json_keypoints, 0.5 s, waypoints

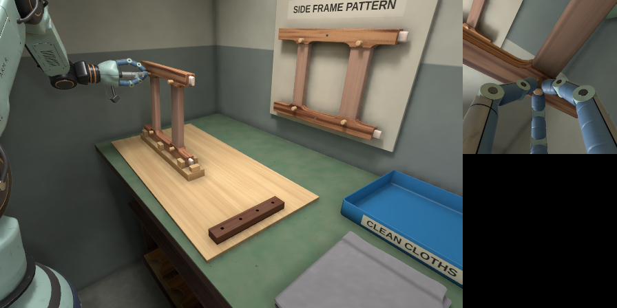R 507 451 307, 98 -17 -10, 17 98 -4, 8, tips 0 -12 146, 8 7 145, -13 5 146. Base. Camera 24 -461 467, 64 62 -45, 69 -72 -1
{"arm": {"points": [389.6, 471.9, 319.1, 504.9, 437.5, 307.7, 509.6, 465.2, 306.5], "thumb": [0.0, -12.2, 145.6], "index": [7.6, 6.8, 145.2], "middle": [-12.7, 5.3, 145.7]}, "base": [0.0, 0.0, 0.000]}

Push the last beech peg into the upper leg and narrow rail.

{"arm": {"points": [390.6, 471.5, 317.3, 508.5, 447.2, 316.0, 508.4, 455.9, 298.0], "thumb": [-1.0, -1.2, 139.6], "index": [-4.5, -4.1, 136.2], "middle": [3.2, 1.2, 137.7]}, "base": [0.0, -0.2, 0.000]}
